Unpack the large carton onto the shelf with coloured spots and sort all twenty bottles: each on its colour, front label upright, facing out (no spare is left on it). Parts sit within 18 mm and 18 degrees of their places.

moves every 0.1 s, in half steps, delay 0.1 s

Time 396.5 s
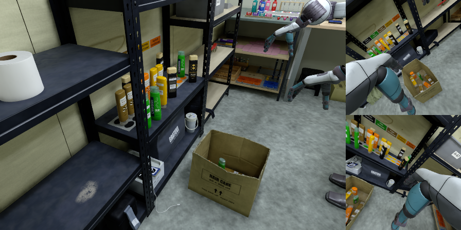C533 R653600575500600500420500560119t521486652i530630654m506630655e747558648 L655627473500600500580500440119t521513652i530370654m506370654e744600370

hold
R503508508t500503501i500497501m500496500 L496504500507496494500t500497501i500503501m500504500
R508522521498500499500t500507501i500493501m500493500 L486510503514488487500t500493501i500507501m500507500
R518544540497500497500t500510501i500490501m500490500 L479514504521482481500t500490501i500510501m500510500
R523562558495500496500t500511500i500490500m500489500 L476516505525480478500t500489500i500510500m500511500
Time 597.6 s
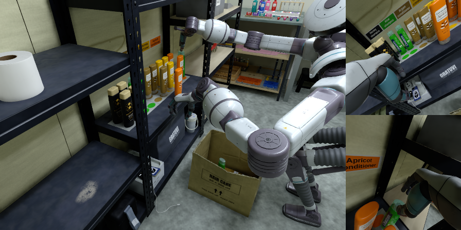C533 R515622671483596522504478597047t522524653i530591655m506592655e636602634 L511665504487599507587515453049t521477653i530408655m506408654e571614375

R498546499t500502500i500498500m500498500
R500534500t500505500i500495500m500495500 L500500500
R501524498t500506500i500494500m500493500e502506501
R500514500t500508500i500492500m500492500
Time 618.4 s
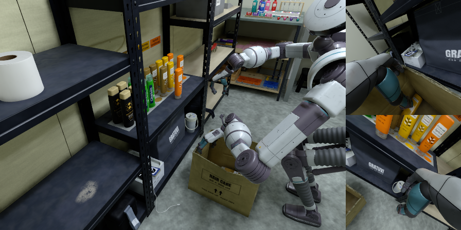C533 R583687612513599493413515546042t521527653i530589655m506589654e702625656 L555747524479598508585514551090t521498653i530387655m506387655e586678421

L525600476494480504500e544540525
L522600479496480505500e543538532
L521602481496480505500e544538534
L516602483497480503500e544538540
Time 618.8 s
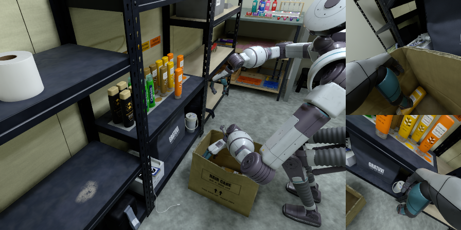C533 R583687612513599493413515546042t521527653i530589655m506589654e702625656 L561768519477597502577517562090t521498653i530387655m506387655e595686426

L515604485497480503500e545536548
L511608489497480503500e545534556
L509612495498482504500m500498500e546532565
L504600502500484504500m500497499e541528566
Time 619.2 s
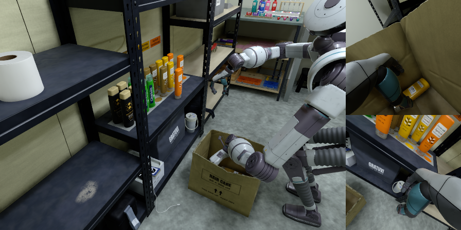C533 R583687612513599493413515546042t521527653i530589655m506589654e702625656 L564790516474597496567521572090t521498653i530387655m506389655e604694436

L502580505501488503500e535520561
L501550507501492503500m500499500e522510544
L500528504m500501500
L499512502
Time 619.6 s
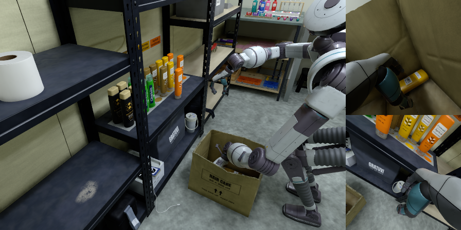C533 R583687612513599493413515546042t521527653i530589655m506589654e702625656 L564807516473596493559522578091t521498653i530387655m506386654e612698449

hold
L500500500
hold
L500504500500498500500
L496520498499496502500
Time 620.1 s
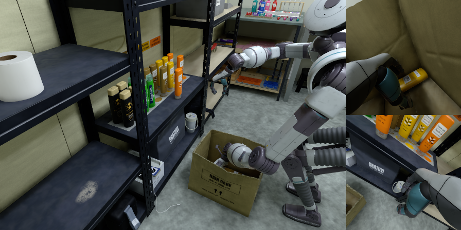C533 R583687612513599493413515546042t521527653i530589655m506589654e702625656 L564809517472596493559522578091t521498653i530387655m506387654e612699450

L492540494497496503500
L491546490
L492540488
L494530489
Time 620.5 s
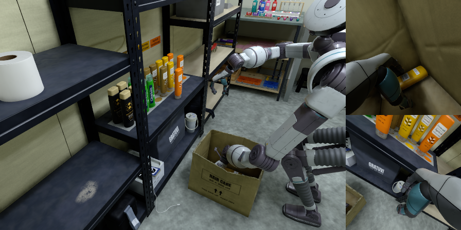C533 R583687612513599493413515546042t521527653i530589655m506589654e702625656 L563816516471595491557524579090t521498653i530387655m506387654e615700456

L493522491m499497500
L498516495503500497500
L501512503509500493500m499497501
L510508513515500491500
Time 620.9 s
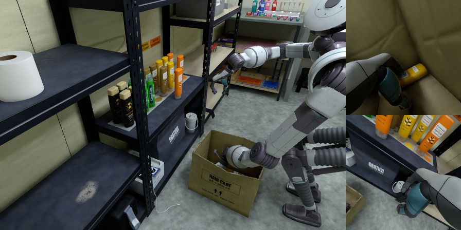C533 R583687612513599493413515546042t521527653i530589655m506589654e702625656 L562819515471595489556526578091t521498653i530387655m506387653e617700461

L516504524520500489500m499501502e489498469
L522500535523502486500m500505502
L524498541525502482500m500511502
L526498541525502482500m501516501
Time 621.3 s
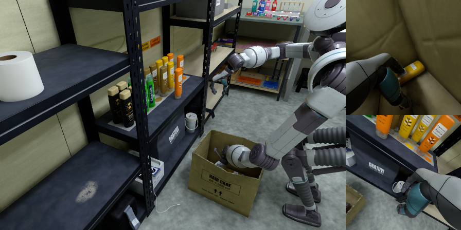C533 R583687612513599493413515546042t521527653i530589655m506589654e702625656 L565818519476597497557517580098t521498653i530386655m505374654e615700457

L523500538523500486500m501520501
L519504528520500489500m501522501
L513506521517502490500m501522501
L509498515m501522501
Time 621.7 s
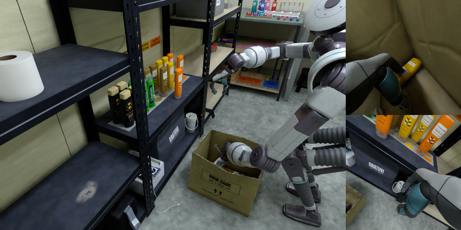C533 R583687612513599493413515546042t521527653i530589655m506589654e702625656 L569816526483598506557504582095t521498653i530387655m505378654e615700454

L507488509m501520500
L505466504m500513500e485494465
L500448500m500498500e478490460
L498458499m500489500
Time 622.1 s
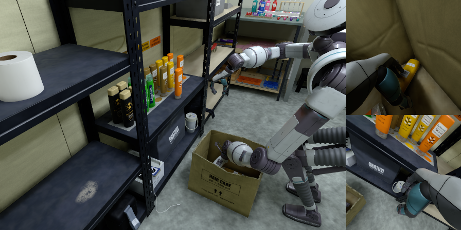C533 R583687612513599493413515546042t521527653i530589655m506589654e702625656 L570812528486598511558499581084t521498653i530387655m506400654e614700450

Lm500488500
Lm500492500
L502500501m500496500
hold
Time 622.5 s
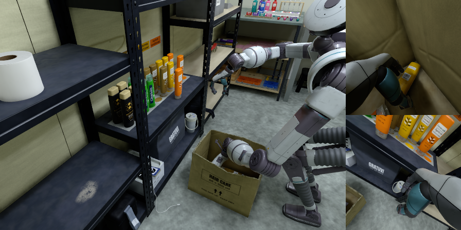C533 R583687612513599493413515546042t521527653i530589655m506589654e702625656 L570807528486598512558498581090t521498653i530387655m506388654e612699446

hold
L490498483499496502500i500499500m500499500
L481498463498492504500t500499500i500501500m500501500
L473496445498486506500t500498500
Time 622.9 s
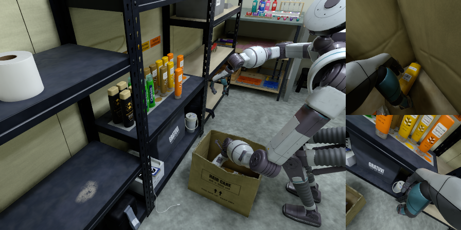C533 R583687612513599493413515546042t521527653i530589655m506589654e702625656 L569807526485598512557499582091t521498653i530386655m506387654e612699445

L471494440497480507500t500492500i500505500m500503500e495496472
L474494450497476507500t500498500i500502500m500502500
L486494472498474504500t500495500i500504500m500503500
L502494494503466499500t501487500i500509500m500505500
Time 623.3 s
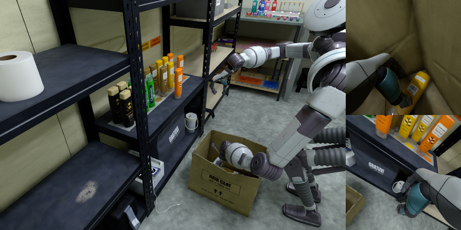C533 R583687612513599493413515546042t521527653i530589655m506589654e702625656 L564805515480598508545502589082t521493653i530390655m506391655e612698440

L511496509506460496500t501485500i500510500m499505499
L516502518518458493500t501483499i500512500m500507499e540518524
L512508514527458492500t499507500i500497500m499500500e560524508
L501514509530462496500t499511500m500498501e567526501
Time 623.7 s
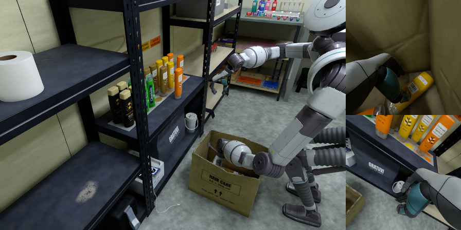C533 R583687612513599493413515546042t521527653i530589655m506589654e702625656 L566805517481598511518492598057t522477653i530402655m506397654e616701444

L488518508527470498500t499507500i500498500m500502501e551520502
L482518506520480500500t500503500i500499500m500501500
L484512506513488501500t500501500m500499500
L491506505t500502500m500498500
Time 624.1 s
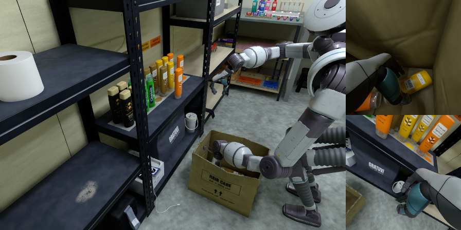C533 R583687612513599493413515546042t521527653i530589655m506589654e702625656 L563808519480595524498475597070t521487653i530397655m506397655e626704445

hold
hold
hold
L499524497
L499548497502502501500
